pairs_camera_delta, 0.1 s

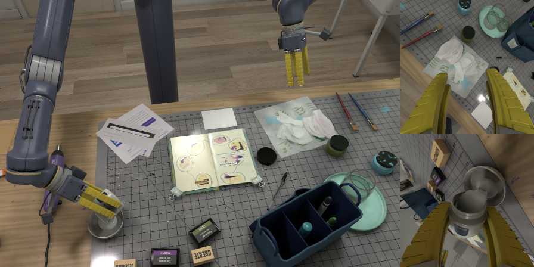R -251 197 880, 66 51 55, -57 -12 81, 68. L 323 -176 1031, 25 88 42, -43 48 -76, 76. Camera 891, 1 -62 -79

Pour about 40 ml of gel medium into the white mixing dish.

R: position x=+0 y=+0 z=+0 rotation rx=-0.1 ry=-0.1 rz=+0.1 grip=-14 | L: position x=+0 y=+0 z=+0 grip=-1
